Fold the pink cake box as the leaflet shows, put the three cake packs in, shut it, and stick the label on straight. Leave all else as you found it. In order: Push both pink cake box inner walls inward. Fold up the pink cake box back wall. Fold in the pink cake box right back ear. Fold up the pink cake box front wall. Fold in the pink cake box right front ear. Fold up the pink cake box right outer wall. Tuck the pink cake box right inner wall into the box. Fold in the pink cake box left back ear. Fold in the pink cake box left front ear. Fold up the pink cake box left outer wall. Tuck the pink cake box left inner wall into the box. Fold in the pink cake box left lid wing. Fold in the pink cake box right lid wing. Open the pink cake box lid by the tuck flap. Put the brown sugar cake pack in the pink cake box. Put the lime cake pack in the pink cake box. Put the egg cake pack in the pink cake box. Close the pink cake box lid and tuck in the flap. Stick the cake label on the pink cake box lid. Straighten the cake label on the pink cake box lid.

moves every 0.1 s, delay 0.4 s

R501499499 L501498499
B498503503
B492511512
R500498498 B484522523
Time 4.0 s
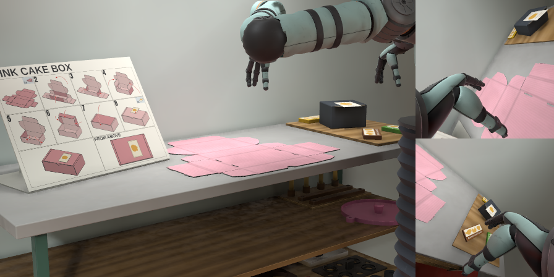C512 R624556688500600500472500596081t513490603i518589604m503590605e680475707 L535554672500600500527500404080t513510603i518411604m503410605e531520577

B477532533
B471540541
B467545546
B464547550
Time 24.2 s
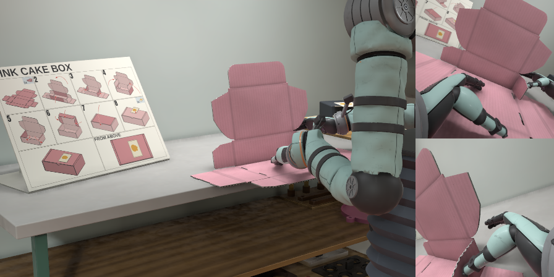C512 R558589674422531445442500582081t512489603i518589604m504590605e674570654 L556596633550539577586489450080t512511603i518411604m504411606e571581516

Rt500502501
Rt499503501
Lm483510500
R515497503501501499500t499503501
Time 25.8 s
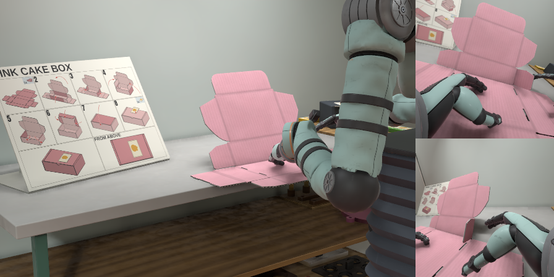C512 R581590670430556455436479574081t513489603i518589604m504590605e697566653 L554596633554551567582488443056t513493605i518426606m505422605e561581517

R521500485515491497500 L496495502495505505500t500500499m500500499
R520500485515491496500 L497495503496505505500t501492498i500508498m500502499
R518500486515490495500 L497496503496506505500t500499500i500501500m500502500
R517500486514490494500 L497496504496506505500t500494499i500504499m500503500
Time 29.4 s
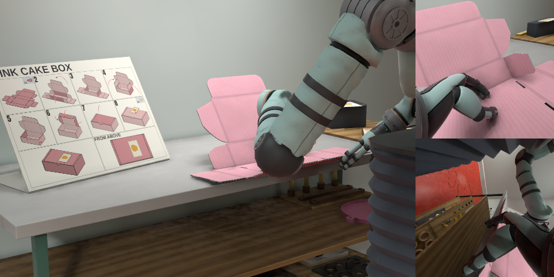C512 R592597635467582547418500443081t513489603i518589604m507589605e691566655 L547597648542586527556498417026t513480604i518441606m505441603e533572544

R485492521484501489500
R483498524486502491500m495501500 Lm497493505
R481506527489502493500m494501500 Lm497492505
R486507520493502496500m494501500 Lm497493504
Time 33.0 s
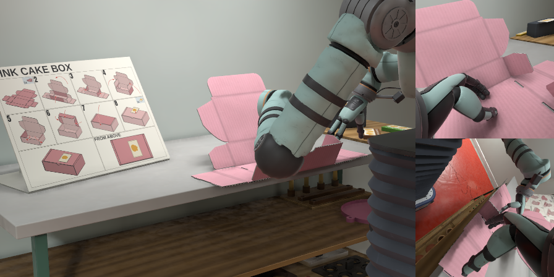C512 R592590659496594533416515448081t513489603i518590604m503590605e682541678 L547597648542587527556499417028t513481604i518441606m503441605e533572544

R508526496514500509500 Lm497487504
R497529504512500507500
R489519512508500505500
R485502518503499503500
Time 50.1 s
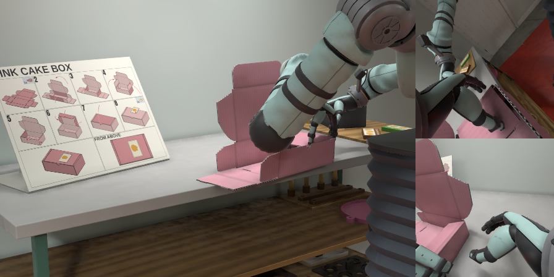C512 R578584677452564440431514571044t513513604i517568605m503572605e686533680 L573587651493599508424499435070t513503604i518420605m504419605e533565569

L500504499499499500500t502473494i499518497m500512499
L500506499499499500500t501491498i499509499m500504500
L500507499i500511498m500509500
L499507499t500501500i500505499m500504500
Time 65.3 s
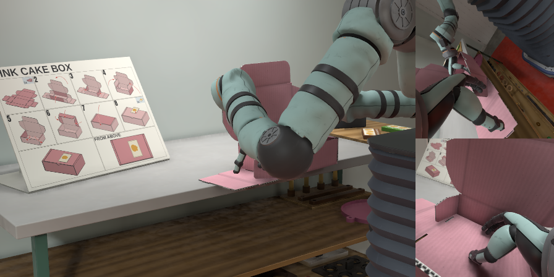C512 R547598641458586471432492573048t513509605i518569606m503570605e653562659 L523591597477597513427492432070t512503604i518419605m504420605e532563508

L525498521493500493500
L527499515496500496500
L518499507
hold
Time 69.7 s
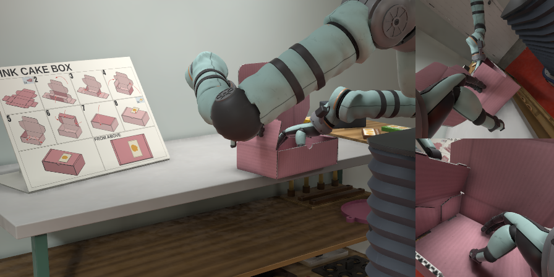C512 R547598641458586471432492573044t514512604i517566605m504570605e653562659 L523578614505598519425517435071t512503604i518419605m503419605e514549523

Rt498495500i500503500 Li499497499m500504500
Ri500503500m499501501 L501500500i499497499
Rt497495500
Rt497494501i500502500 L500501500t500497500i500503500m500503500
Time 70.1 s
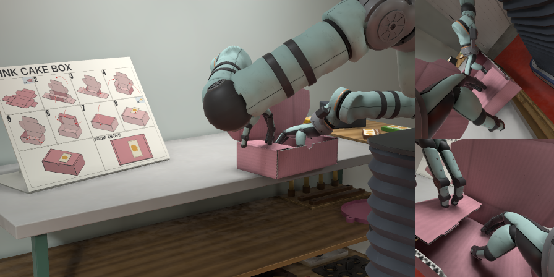C512 R548598641458586471432491573037t515517604i518565605m504568604e653562659 L530582620488599502426493433072t512503604i518420606m504415605e510547534

Rm499502501 L500505501501501498500t500495500i501506500m500506500
L499510502502502496500t500499501i501503501m500501501
L498512502502502496500t501490501i500508501m500504501
L499513502502502497500t501481499i500513500m500507500
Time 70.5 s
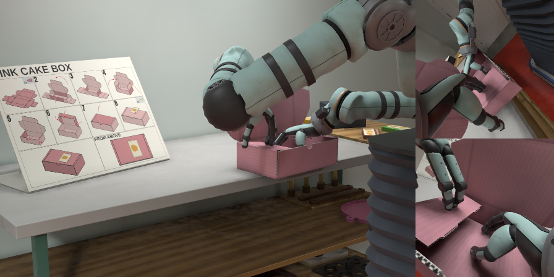C512 R547598642458586472432491573039t515516604i518568605m504568604e653562659 L530582621487599502426492433072t512503604i517418605m504419605e510547535

L500512502501502498500t502470496i499520499m500511499
L499509501501501499500t501473495i500519499m500510499
L499508500t499508500i500501500m500502500
L499508500t499511502i500498500m500501501
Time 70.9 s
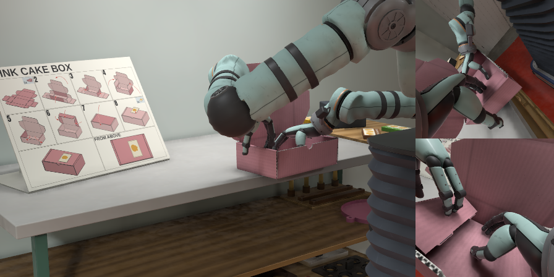C512 R547598642458586472432491573039t515516604i518569605m504568604e653562659 L530587622493600506424498435061t513496605i518424605m504422605e512550534

L499508499t499508502i500501500m500499501
L500507499t500504500i500504500m500504500
L500506500i500505500m500505500
L500506500t500498500i500501500m500502500
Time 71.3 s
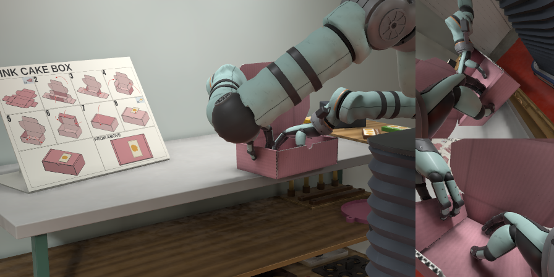C512 R548598642458586471432491573039t515516604i518569605m504568604e653562659 L530591622495600507423501436031t513477603i518434605m504432605e514553534

L500506499t500496500i500499500m500499500
L500505499
Lt500496500
L500499500t500497500
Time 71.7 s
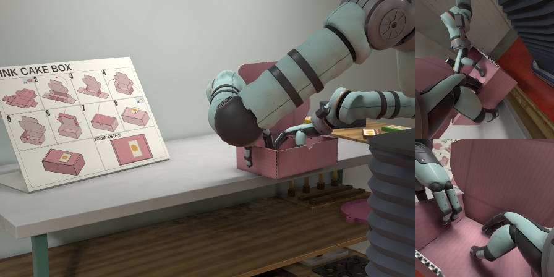C512 R547598642458586471432491573039t515516604i518569605m504568604e653562659 L530594622495600507423500436037t513485604i518434605m504434605e515554534

L500497500t500497500
L500497500t500497500e501502502
L500497500t500497500i500501500
L500497500t500497500i500501500m499500500
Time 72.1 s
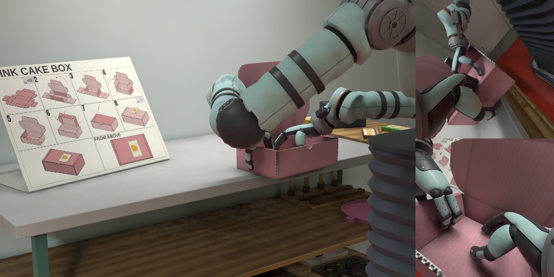C512 R547598642458586471432491573039t515516604i518569605m504568604e653562659 L530596622495600507423500436035t513480604i518432605m504432605e516555534

L500496500t500497500i500501500
L500496499i500501500
Lt499498500i500501500
Lt499498500i500501500
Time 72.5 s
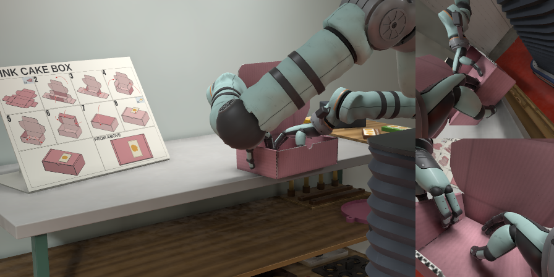C512 R547598642458586471432491573039t515516604i518569605m504568604e653563659 L530595622494600507423500436032t513476604i518431605m504432605e516556534

L500499500t500497500i500501500
Li500501500
Lt500497500i500501500
Lt500497500i500500499
Li500500499
Lt500497500i499500500
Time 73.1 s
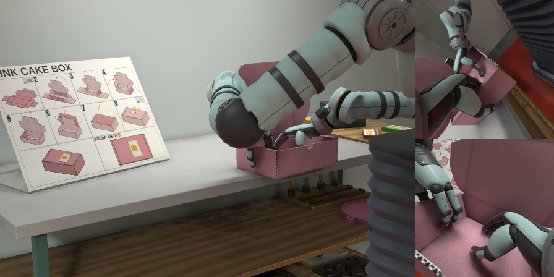C512 R547598642458586471432491573039t515516604i518569605m504568604e653562659 L530594622494600507423500436029t513473604i518431606m503431605e515555534

Li500500501m501500500
Lt500497500
L500498500t500496498i500506500m500503500
Lt502484493i500515498m500508499
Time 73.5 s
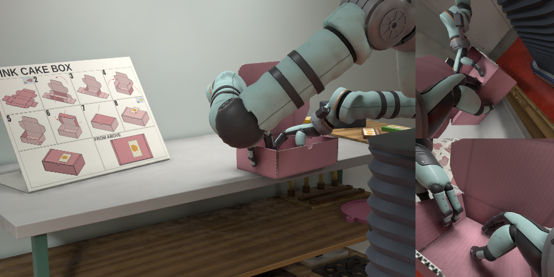C512 R547598642458586471432491573039t515516604i518569605m504568604e653562659 L530594622494600507423500436026t513470604i518430605m503431605e515555534

L500498500t503474485i499522495m500512497
L501497500t504472484i499521495m500511497
Lt504472484i499520495m500510497
Li500519496m500509498
Li500517496
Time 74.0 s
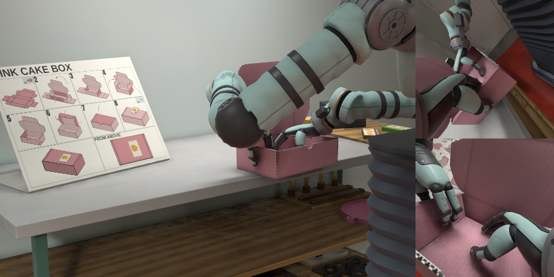C512 R547598642458586471432491573039t515516604i518569605m504568604e653562659 L529594622494600507423500436019t513466604i518435605m503434605e515555534

L502496501m500505499
Lt503472484i499514496m500505499
Lt503474485m500505499
Li500512496
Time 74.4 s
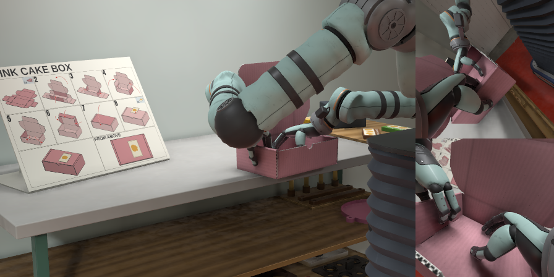C512 R547598642458586471432491573040t515516604i518569605m504568604e653562659 L529594622494600507423500436012t513464603i517439605m503438604e515555534

hold
Li500513496
L503495502t503474485
L503494501
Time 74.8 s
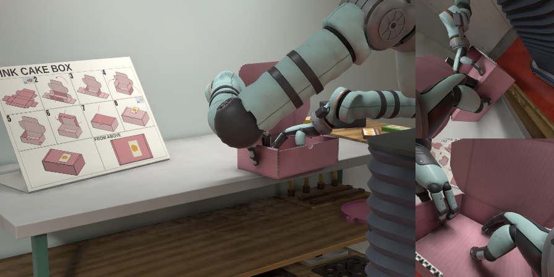C512 R547598642458586471432491573040t515515604i518569605m504568604e653562659 L529594622494600507423500436004t514460602i517444604m503443603e515555534

L503494501
L503494502m501505498
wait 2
Lt502480489i500510497m500504499
Lt500493497i500503499m500501500
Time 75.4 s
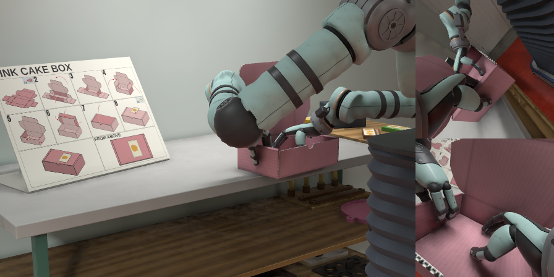C512 R547598642458586471432491573041t515515604i518569605m504568604e653562659 L529594622494600507423500436004t514460603i518444604m503443604e515555534

Lt500501500i500499500m500499500
Lt500501500
Lt500500499i500497500m500497500
Lt500500499i500497500m500497500
Lt500505499i500494500m500494500
Lt500514500i500495501m500495501
Lt500517500i500497501m500497501
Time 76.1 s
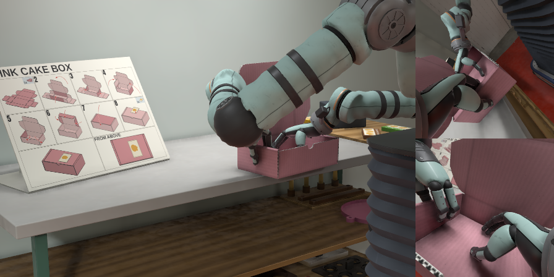C512 R548598642458586471432491573041t515515604i518569605m504568604e653562659 L529593622494600507423500436009t513464604i518443604m504442604e515554534

Lt499512501i500500501m500501501
L500499500t499505500i500503500m500503500
L499499501505500505500i500504500m500504500
L497499503511500509500m500504500
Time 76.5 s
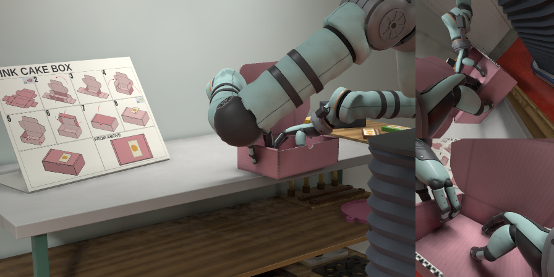C512 R548598642458586471432491573040t515516604i518569605m504568604e653562659 L530593622494600507423500436019t513469604i518438604m504437604e515554534

L497499503513500511500i500502500
L497499503512500511500
L497499504512500511500
L497499504513500511500e517516489
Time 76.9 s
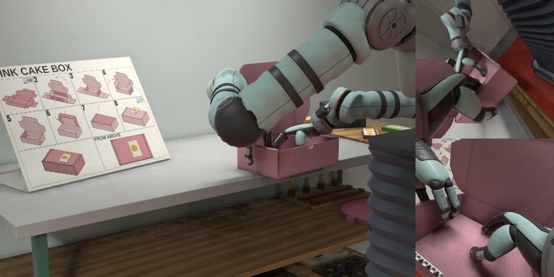C512 R548598642458586471432491573040t515515604i518569605m504568604e653562659 L529593622493599508423500436030t513481604i518438605m504438605e515555533

L497500504513500511500
L496500504513500511500
L497499504513500511500
L497500503513500511500
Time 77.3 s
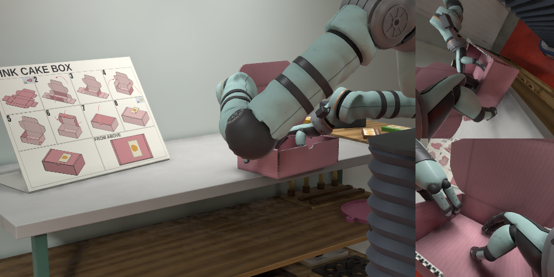C512 R548598642458586471432491573040t515516604i518569605m504568604e653562659 L527593625476593529423500436026t512480604i518441605m504441605e520560528

L497504503510500509500
L498507502507500506500
L500509501504500503500
L500511500
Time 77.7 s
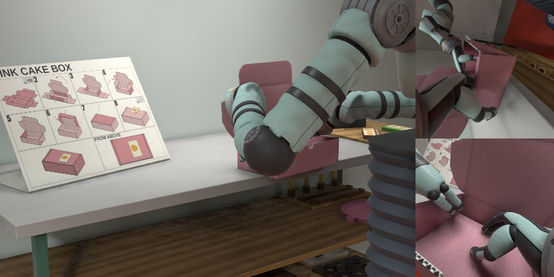C512 R548598642458586471432491573040t515516604i518569605m504568604e653563659 L525592627461580546423500436026t512480604i518441605m504441605e528566523

L500514499
L499516499
L497516499
Le510506497
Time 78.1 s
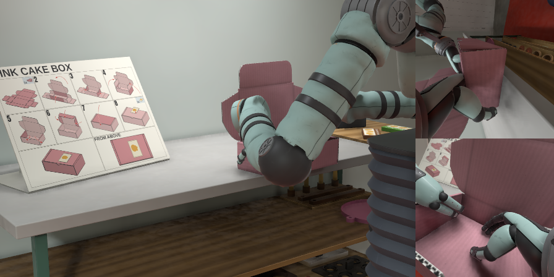C512 R548598642458586471432491573040t515516604i518569605m504568604e653563659 L524594629454570555423500436026t512480604i518441605m504441605e534569520

L496514499
hold
L496512499t500504500i500496500m500496500
L496508499t500510500i500491500m500490500
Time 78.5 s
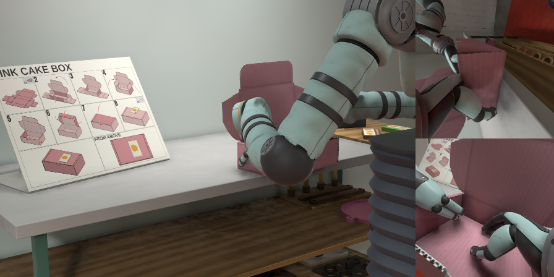C512 R548598641457586472432491573040t516517604i518569605m504569604e653563659 L525596629456572553424501435026t512480604i518441605m504441605e533569521

L496503499t500515500i500486500m500485500
L497497499504501504500t500514500i500486500m500486500
L500490496503501502500
L507474490499501498500
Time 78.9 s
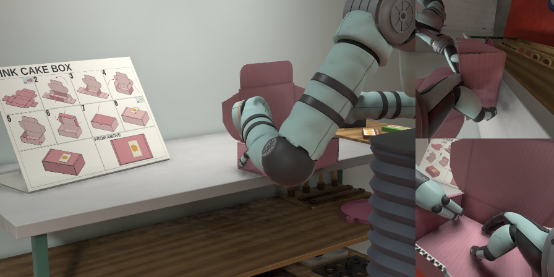C512 R548598641457586471432491573040t516517604i518569605m504569604e653563659 L525596629456573552424500435027t512481604i518440605m504441605e534570521

L513461484495501494500
L511463483495499490500
L505469484496496486500e486484492
L499477486498494484500
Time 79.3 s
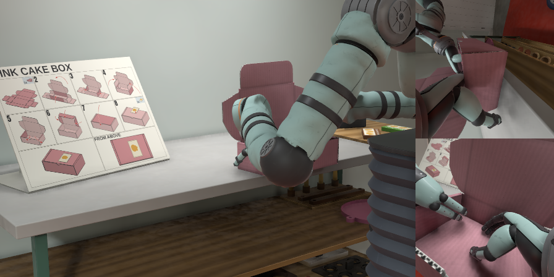C512 R548598642458586471432491573041t516515604i518569605m504568604e653563659 L524594628455572553424500435058t512496604i518425605m504425605e534569520

L495485489500494483500
L492490490502493483500
L491492491502493484500
L491493492502493484500
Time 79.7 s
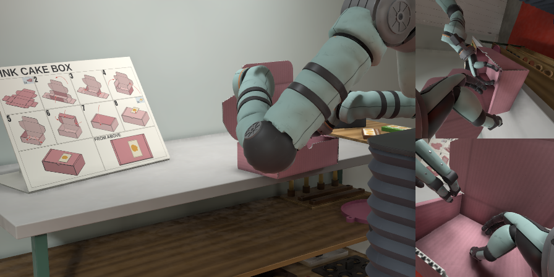C512 R548598642458586471432491573041t515515604i518569605m504568604e653562659 L529579620465581546426506433060t512497604i518424605m504424605e526562516

L490494493502493484500
L490495493502492484500
L490495494502492484500
L490496496501492485500e505503497
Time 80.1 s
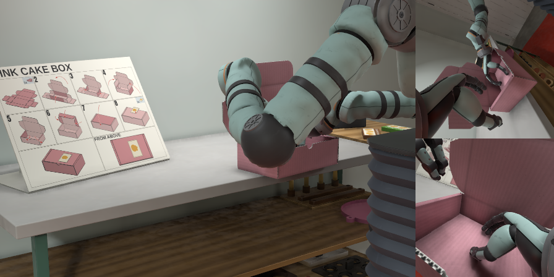C512 R548598642458586471432491573041t515515604i518569605m504568604e653562659 L526574616482588545437525426060t512497604i518424605m504424605e526558511

L490496497500492485500
L490496498500492485500
L489496500500491485500
L489497502499491485500
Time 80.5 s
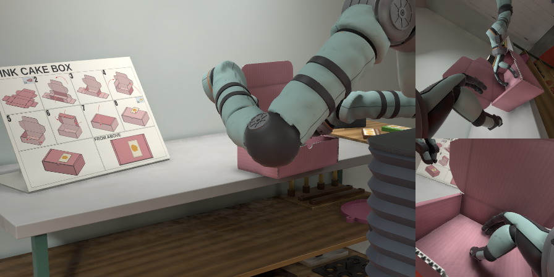C512 R548598642458586471432491573041t515515604i518569605m504568604e653562659 L522572613499589546455541421060t512497604i518424605m504424605e527557507

L490497503498491485500
L490497504498491485500
L489497505498491485500
L489498506497491486500
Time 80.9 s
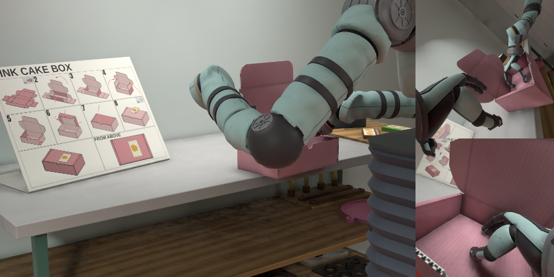C512 R548598642458586471432491573041t515515604i518569605m504568604e653562659 L517571612514587547476549416060t512497604i518424605m504424605e528558506

L490498507497491486500
L490498508497490486500
L489499508496490486500
L489500509496491485500
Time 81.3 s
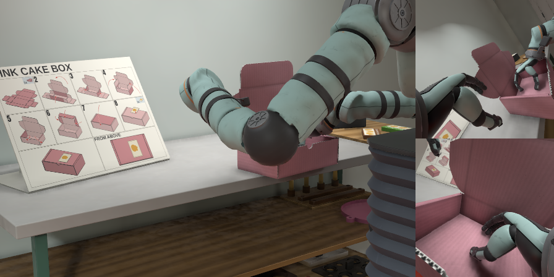C512 R548598642458586471432491573041t515515604i518569605m504568604e653562659 L513570614528584547500549413060t512497604i518424605m504424605e526557508

L490500510496491485500
L491500510495491486500
L490500509495491486500
L490501509495491486500
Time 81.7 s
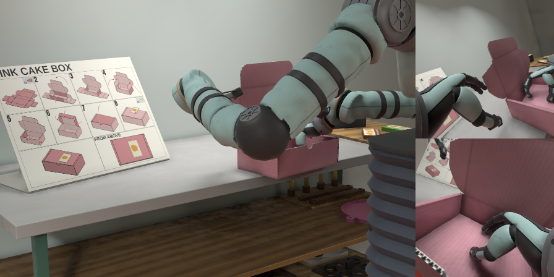C512 R548598642458586471432491573041t515515604i518569605m504568604e653562659 L508569617540579547523541412060t512497604i518424605m504424605e523555510

L491502510495491486500
L491501511496490486500
L490501512496491487500
L490503517496492487500e494501519
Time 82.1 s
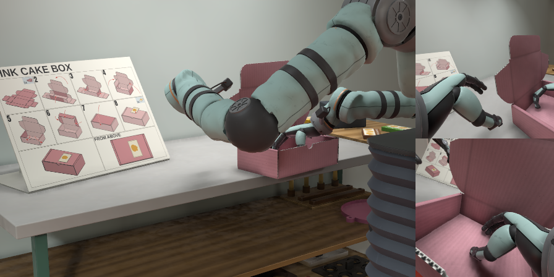C512 R548598642458586471432491573041t515515604i518569605m504568604e653562659 L504570622551572548543527414060t512497604i518424605m504424605e519552514

L493504524497493489500
L507503531498496494500
L521501534500498498500
L517500522
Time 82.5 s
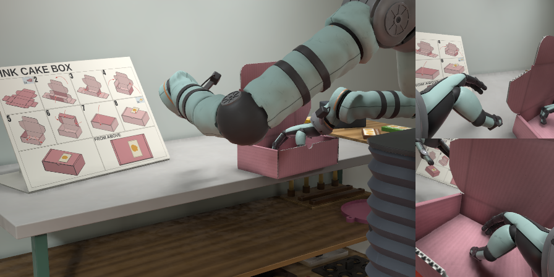C512 R548598642458586471432491573041t515515604i518569605m504568604e653562659 L500571627559563550559509420060t512497604i518424605m504424605e515550519

L506499507
hold
L501499499
L502499498
